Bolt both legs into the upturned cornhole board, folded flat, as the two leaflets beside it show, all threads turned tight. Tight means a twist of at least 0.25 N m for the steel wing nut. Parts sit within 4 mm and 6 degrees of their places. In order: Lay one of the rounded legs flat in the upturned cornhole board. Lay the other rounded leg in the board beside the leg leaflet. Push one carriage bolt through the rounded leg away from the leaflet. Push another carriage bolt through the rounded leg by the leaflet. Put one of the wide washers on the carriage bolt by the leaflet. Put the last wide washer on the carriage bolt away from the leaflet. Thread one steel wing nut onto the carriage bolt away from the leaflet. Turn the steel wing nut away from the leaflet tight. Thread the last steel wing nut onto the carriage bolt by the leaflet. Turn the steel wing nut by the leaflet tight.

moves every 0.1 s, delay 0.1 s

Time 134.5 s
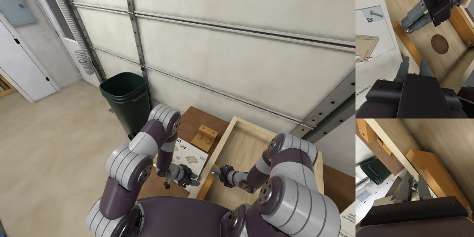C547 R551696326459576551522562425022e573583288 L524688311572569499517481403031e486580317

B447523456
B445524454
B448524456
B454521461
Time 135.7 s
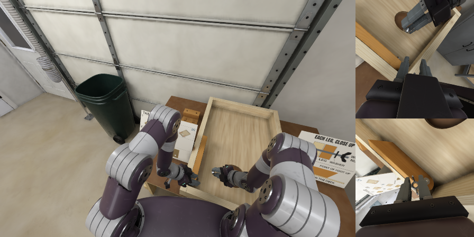C547 R552696327459576551522562425022e574583294 L525688312572569499517481403031e487580321

R495502495498503504500 L492502500503501500495
R490509494494507509500 L485507506507501500482
R484516492489512515500 L474513514513502499500
R479521488485516521500 L463519519518504499487
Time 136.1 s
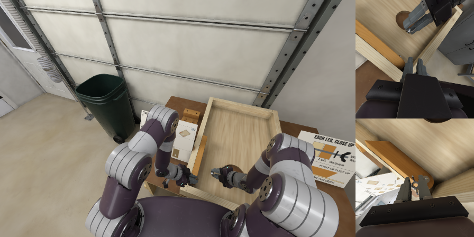C547 R549699326455575549510559420022e576588299 L520690315573569503515489402013e481585327

R476522486484517523500 L459528520520508502500
R477520486484517522500 L461536518520514505500
R482515488487513517500 L468544513517522509500
R489509492492508511500 L477548509512526513500
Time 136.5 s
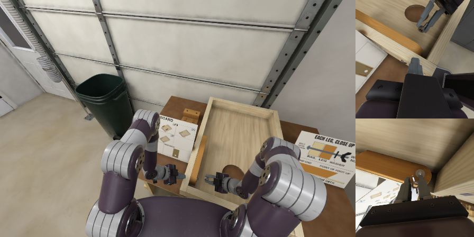C547 R539709320442568545472535411022e580602303 L504704323572569511498518402000e463600335

R495504495496504505500 L485539506508522513500
R499501498 L491525504505515509500
L496511502503507505500
R499499499500500500500 L498503500
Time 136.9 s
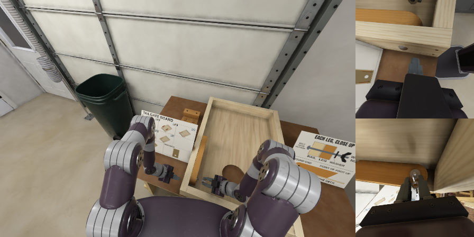C547 R537711319440567544465528411022e580605304 L498719326562578499466526410000e463606337

hold
hold
hold
hold
hold
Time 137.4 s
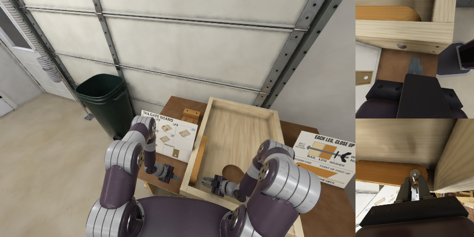C547 R537711319440567544465528411022e580605304 L498720326561579500466526410000e463606337

R500499499 L501499500
R501500499
hold
hold
hold
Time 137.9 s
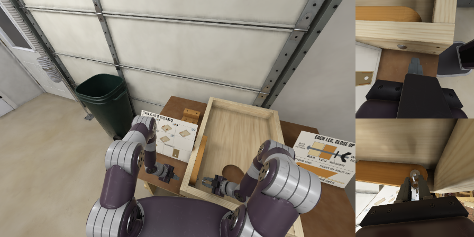C547 R538711319440567544465528411022e580605304 L498719327561579500466526410000e463606337

R499502501 L502499502
R498506502 L504499506
R497512504 L508499512
R496518506 L512499518
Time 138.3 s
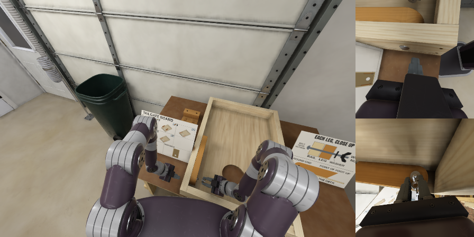C547 R537714320440567544465528410022e579608305 L500719330561579500466526410000e466605337

R496519508 L513499516
R495517507500501500500 L513499511
R493510504 L510499504
R493502502499500501500 L506499499
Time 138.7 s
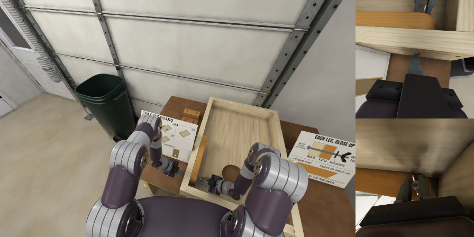C547 R534722323440566544464527411022e575615308 L506719335561579499466526410000e470605336

R494499499489500504500 L503499498
R496499498478500508500
R497499498474500511500
R497499498472500512500
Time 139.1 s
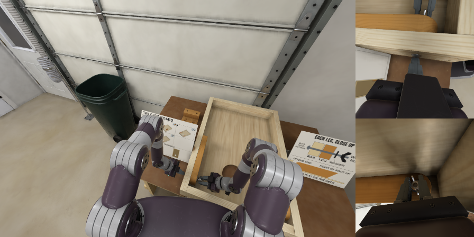C547 R533721323434569529463504407021e575613312 L507719335561579500466526410000e471605337

R497499498474500510500
R497499499478501508500
R497499499484502506500
R498499500491501504500
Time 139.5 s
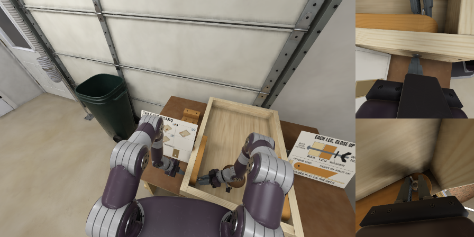C547 R533721322424565502466463413021e577615320 L506719335561579500466526410000e471605336

R499499500496501502500
R501499499
R502499499
R503499499
